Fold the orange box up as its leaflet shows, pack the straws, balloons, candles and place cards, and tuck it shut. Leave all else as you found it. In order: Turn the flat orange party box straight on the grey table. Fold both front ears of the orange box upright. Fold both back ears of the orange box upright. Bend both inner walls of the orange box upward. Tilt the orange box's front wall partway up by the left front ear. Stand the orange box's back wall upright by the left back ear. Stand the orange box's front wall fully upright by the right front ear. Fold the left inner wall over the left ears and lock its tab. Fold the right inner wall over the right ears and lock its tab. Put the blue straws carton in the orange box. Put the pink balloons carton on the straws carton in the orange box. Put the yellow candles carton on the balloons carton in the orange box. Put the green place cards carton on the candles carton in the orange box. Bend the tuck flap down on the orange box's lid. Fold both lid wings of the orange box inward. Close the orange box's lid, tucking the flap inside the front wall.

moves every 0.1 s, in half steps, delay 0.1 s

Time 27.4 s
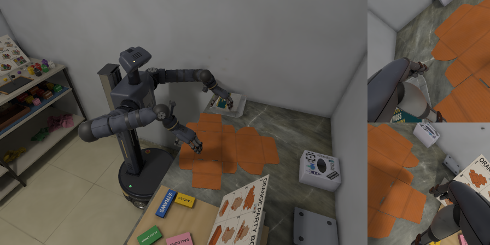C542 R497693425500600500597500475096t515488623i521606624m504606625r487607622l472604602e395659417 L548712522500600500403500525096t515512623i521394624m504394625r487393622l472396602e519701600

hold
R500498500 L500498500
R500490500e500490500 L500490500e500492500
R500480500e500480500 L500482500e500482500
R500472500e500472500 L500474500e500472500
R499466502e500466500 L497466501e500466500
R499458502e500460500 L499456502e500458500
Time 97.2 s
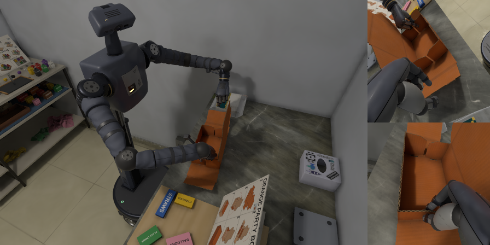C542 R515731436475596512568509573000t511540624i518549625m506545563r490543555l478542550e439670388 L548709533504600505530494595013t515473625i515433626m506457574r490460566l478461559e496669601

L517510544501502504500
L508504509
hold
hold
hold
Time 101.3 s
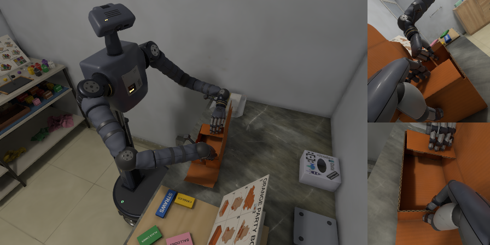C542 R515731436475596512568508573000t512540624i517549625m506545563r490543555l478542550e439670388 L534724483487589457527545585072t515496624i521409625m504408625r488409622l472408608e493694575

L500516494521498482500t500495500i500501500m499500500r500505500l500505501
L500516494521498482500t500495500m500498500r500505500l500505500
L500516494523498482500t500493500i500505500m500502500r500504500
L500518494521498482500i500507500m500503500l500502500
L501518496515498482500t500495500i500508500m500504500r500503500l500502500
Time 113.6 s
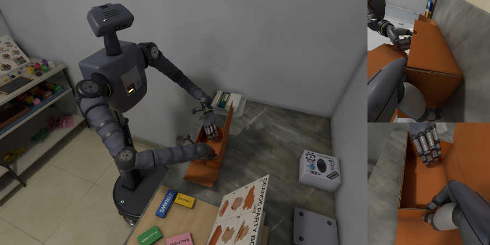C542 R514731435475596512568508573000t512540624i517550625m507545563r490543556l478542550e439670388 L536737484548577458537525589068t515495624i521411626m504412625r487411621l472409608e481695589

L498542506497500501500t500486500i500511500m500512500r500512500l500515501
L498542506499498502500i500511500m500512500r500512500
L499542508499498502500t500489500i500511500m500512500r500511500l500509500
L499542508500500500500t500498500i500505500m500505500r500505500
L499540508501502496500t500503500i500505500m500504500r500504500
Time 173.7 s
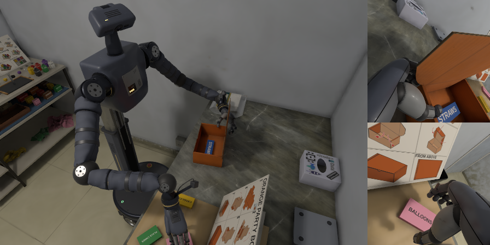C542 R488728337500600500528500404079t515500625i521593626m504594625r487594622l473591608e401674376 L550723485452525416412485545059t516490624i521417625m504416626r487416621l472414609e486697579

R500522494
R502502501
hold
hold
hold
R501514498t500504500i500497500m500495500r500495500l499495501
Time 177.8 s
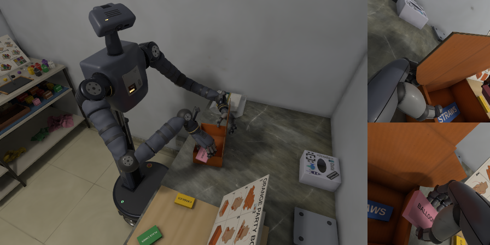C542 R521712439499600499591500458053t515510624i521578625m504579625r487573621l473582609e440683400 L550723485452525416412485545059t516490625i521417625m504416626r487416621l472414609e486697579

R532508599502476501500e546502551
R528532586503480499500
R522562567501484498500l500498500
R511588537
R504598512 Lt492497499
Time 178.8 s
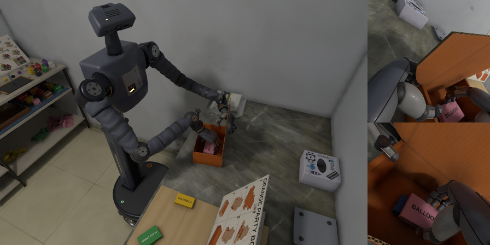C542 R528734462501600499597499476052t515511625i521577625m504578625r487573621l473577609e444690413 L550723485453525416412485545058t516489624i521417625m504416626r487416621l472414609e485697579

hold
R499514497501500504500t501505500i500496500m500499500 Lt491498499
Rt500502500i500499500
Rt500499500i500501500m500501500r500501500l500501500 Lt491499499
Rt500498500i500502500m500502500r500503500l500503500
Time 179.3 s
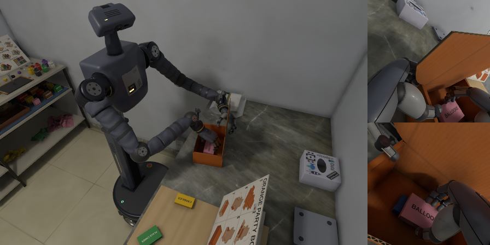C542 R528734462501600499597499476053t515510625i521578626m504578625r487573621l473577609e444689413 L550723485453525416412485545058t516489624i521417625m504416626r487416621l472414609e485697579

Rt500497500i500503500m500504500r500504500l500505500
Rt500497500i500504500m500504500r500505500l500505500
Rt500494500i500509500m500509500r500511501l500513499
Rt500496500r500516501
R500500500r500511500l500507499
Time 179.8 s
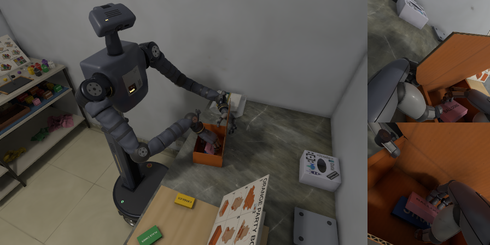C542 R528736462500600500597500476067t515504625i521586626m504586625r487583621l472589609e444690413 L550723485452525416412485545059t516491624i521417625m504416626r487416621l472414609e486697579

Rm500502500r500505500
hold
hold
R503494499t500501500
R503456499
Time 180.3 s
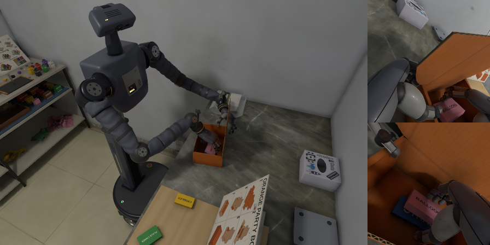C542 R528736462500600500597500476071t515503625i521589626m504589625r487591622l473592608e444690413 L550723485452525416412485545059t516491624i521417625m504416626r487416621l472414609e486697579

R501416498 Lt491497500
R496402486500494500500
R491412465500488500500
R482442435499480502500e477468431
R475474411499472502500e451470414
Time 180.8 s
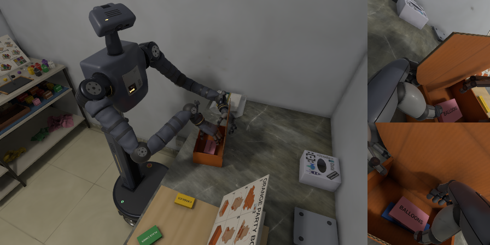C542 R526715457500600500598500482070t515504624i521589626m504589625r487591622l473592608e444683403 L550723485452525416412485545059t516490625i521417625m504416626r487416621l472414609e486697579

R473494398500468500500e434474414
R471500397500468500500e426472420
R471502399502468501500 Lt492497499
R472502402502468501500
R471504406500466500500
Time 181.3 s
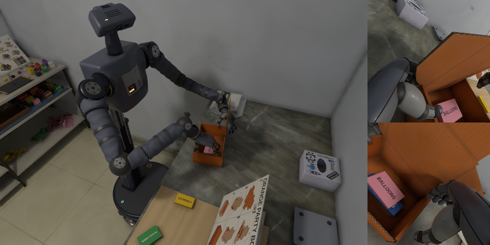C542 R518713430500600500599500512070t515504624i521589626m504589625r487591622l473592608e425675383 L550723485452525416412485545059t516490625i521417625m504416626r487416621l472414609e486697579

R469504411500464500500
R470504420500464500500
R471506431500464500500
R470508439500464500500
R471510444499464502500 Lt492498499
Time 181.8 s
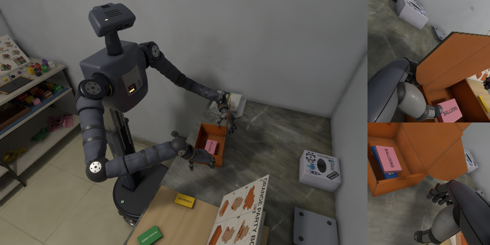C542 R509714408501600500590500544070t515504624i521589626m504589625r487591622l473592608e412667374 L550723485452525416412485545059t516490625i521417625m504416626r487416621l472414609e486697579

R471510450499464502500
R469510454499462502500
R469510456500462500500
R470510458500464500500
R472512459500464500500
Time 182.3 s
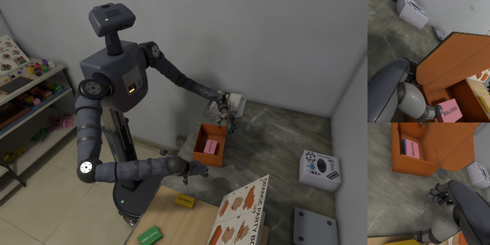C542 R501716395500600500570500571070t515504624i521589626m504589625r487591622l473592608e407665372 L550723485452525416412485545059t516490624i521417625m504416626r487416621l472414609e486697579

R472514459500464500500
R471520461500464500500
R470530463497464501500
R477556467497470501500
R483574475500478500500 Lt492497499
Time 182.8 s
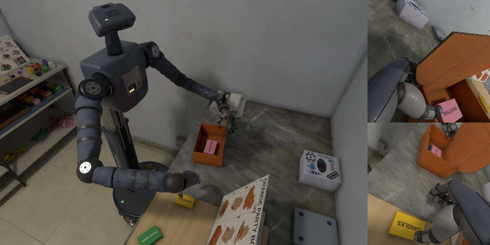C542 R493722384501600499543500590070t515504624i521589626m504589625r487591622l473592608e409667373 L550723485452525416412485545059t516490624i521417625m504416626r487416621l472414609e486697579

R492556487500488500500
R499520496
hold
R499498502499500502500
hold
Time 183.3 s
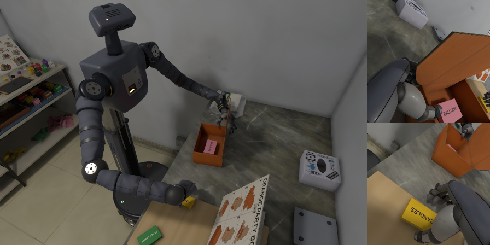C542 R491731382501600500536500593070t515504624i521589626m504589625r487591622l473592608e411669375 L550723485452525416412485545058t516490624i521417625m504416626r487416621l472414609e485697579

hold
R504514499t500504500i500496500m500496500r500496500l500494501e502500501 Lt491498500
R504528501m500495500r500495500l500492501e508504503
R502534501t500504500i500496500m500495500r500495500l500493501
R502530501t500504500i500495500m500495500r500495500l500495500
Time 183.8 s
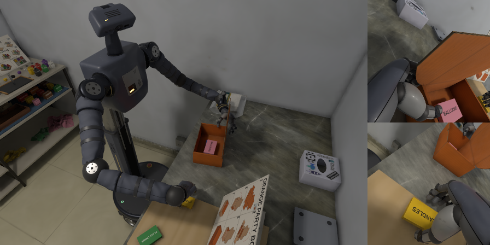C542 R491735382500600500536500593064t515507624i521586626m504586625r487587622l473585609e412670376 L550723485453525416412485545059t516490625i521417625m504416626r487416621l472414609e486697579

R502518501t500504500m500495500r500495500l500495500
Rt500504500i500495500m500495500r500495500l500496500
Rt500504500i500495500m500495500r500495500l500495500
Rt500504500i500495500m500495500r500495500l500495500
R501502498t500504500i500495500m500495500r500495500l500495500 Lt492497499
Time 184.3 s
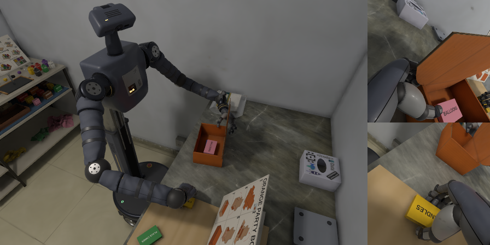C542 R491738382500600500536500593051t515513624i521579626m504578625r488579622l473578609e412671376 L550723485452525416412485545059t516490625i521417625m504416626r487416621l472414609e486697579

Rt500504500i500495500m500495500r500495500l500495500
Rt500499500i500495500m500501500r500495500l500495500
R502502501t500501500i500499500m501500500r500494500l500498500
Rt500507499i500498499m500499499r500499500
Rt500513498i499496499m500497499r500499500
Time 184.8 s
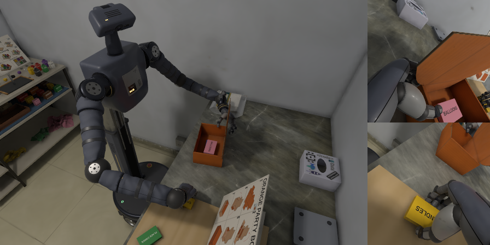C542 R491738382500600500536500593049t515512625i521575626m504576625r487573622l473571609e412671376 L550723485452525416412485545058t516490625i521417625m504416626r487416621l472414609e486697579

R502474501500502500500t500514498i499494499m500497499r500497499
R505430504500504500500t500512499m500497500 Lt492497499
R513412513500512500500i500492499m500496500
R522422529500524500500
R530444537500532500500
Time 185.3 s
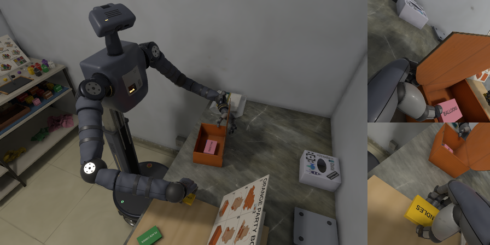C542 R492725384500600499542500591045t516514624i521575625m504575625r487573622l473572609e409666373 L550723485452525416412485545058t516490624i521417625m504416626r487416621l472414609e486697579

R533466539500536500500
R535480541500536500500
R533486541502536501500e501494498 Lt491498499
R532488543502536501500
R532488543500536500500
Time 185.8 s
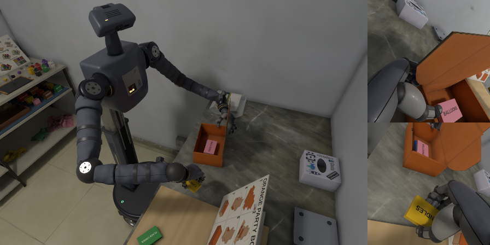C542 R501717395500600499570501572045t516514624i521574625m504574625r487573622l473572609e408665372 L550723485452525416412485545059t516490624i521417625m504416626r487416621l472414609e485697579

R533488547501536498500t499513498i500494499
R534488550501536498500
R533488553500536500500
R533488558500536500500
R533492564500536500500
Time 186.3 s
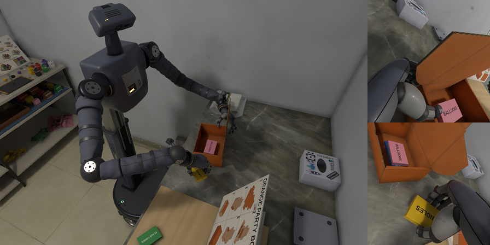C542 R509713408500600499589500545045t515514624i521574625m504574625r487573622l473572609e414667374 L550723485452525416412485545059t516490624i521417625m504416626r487416621l472414609e486697579

R533494570500536500500
R532494579500536500500
R531496589502536501500
R531498597502536501500e570528549 Lt491498500
R531500601500534500500
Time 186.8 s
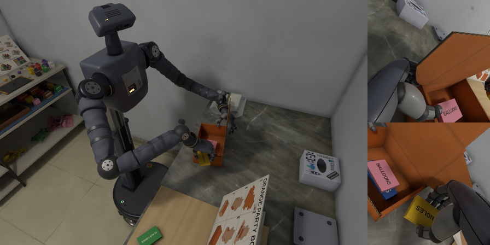C542 R517712429500600500599500513045t515514624i521574625m504574625r487573622l473572609e429674384 L550723485452525416412485545059t516490624i521417625m504416626r487416621l472414609e486697579

R531500601498532499500
R529502601500532500500 Lt491497499
R529514596500530500500
R525534587500528500500t498512499m500497499
R519562563500520500500e527526564
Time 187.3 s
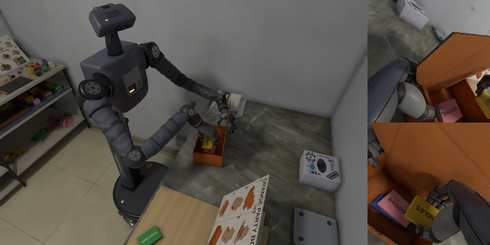C542 R525714456500600500599500483045t515514624i521574625m504574625r487573622l473572609e446682406 L550723485452525416412485545059t516490625i521417625m504416626r487416621l472414609e486697579

R511588531500510500500
R504586508500504500500
R500562500
R501534498
hold
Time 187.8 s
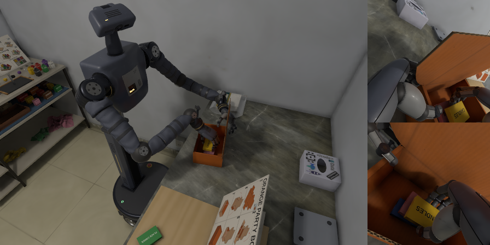C542 R527732462500600500597500476045t514514624i521574625m504574625r487573622l473572609e445688412 L550723485452525416412485545059t516490624i521417625m504416626r487416621l472414609e486697579

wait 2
Rt500509499i500496499m500498499r500498500
Rt500503500i500499500m500499500r500499500
Rt500499500i500501500m500501500r500501500l500501500
Rt500498500i500502500m500502500r500502500l500503500
Rt500497500i500504500m500504500r500504500l500504500
Rt500496500i500506500m500506500r500505500l500506500
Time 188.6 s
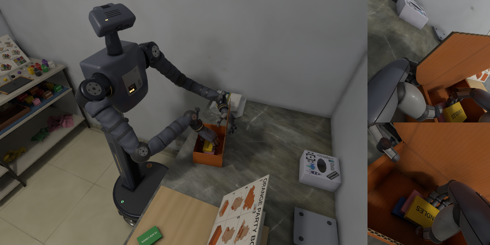C542 R527733462500600500597500476050t515511625i521576625m504577625r487576622l473574609e445688412 L550723485452525416412485545059t516490624i521417625m504416626r487416621l472414609e486697579

Rt500489500i500516500m500514500r500515500l500515500
Rt500491500i500518500m500513501r500515500l500516499
Ri500510500m500510500
Ri500502500l500505498
Ri500498500
